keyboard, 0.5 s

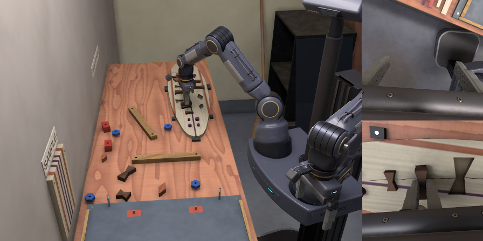R 5 1028 1759, -1 100 0, -28 -1 96, 11. L 326 771 756, 0 100 0, -32 0 95, 110. Base. Camera 1080, -1 54 84, 100 2 0

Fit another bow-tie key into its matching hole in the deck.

R> d1 f13 s1 e1 x11
